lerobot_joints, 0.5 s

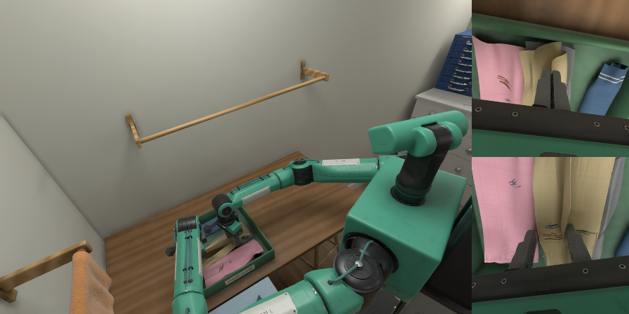R joints 78 -21 -83 52 81 -93 -18, 542 264 831, -12 2 -99, 99 0 -12, 42. L joints 90 67 -94 102 86 -77 -73, 591 411 866, 14 -4 -99, 94 -30 14, 2. Torso joints 548. Base. Camera 29 605 1730, 61 -52 -60, -71 -69 -13
{"right_j1.pos": 78.1, "right_j2.pos": -21.0, "right_j3.pos": -83.3, "right_j4.pos": 51.8, "right_j5.pos": 81.1, "right_j6.pos": -92.5, "right_j7.pos": -17.6, "right_grip.pos": 38, "left_j1.pos": 89.7, "left_j2.pos": 67.2, "left_j3.pos": -94.5, "left_j4.pos": 101.9, "left_j5.pos": 86.1, "left_j6.pos": -77.3, "left_j7.pos": -72.7, "left_grip.pos": 2, "t1.pos": 548.2, "forward.pos": 0.0, "left.pos": 0.0, "turn_left.pos": 0.0}

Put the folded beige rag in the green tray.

{"right_j1.pos": 78.1, "right_j2.pos": -20.6, "right_j3.pos": -83.2, "right_j4.pos": 52.0, "right_j5.pos": 81.4, "right_j6.pos": -93.4, "right_j7.pos": -18.1, "right_grip.pos": 38, "left_j1.pos": 89.7, "left_j2.pos": 67.2, "left_j3.pos": -94.5, "left_j4.pos": 101.9, "left_j5.pos": 86.1, "left_j6.pos": -77.3, "left_j7.pos": -72.7, "left_grip.pos": 3, "t1.pos": 548.2, "forward.pos": 0.0, "left.pos": 0.0, "turn_left.pos": 0.0}
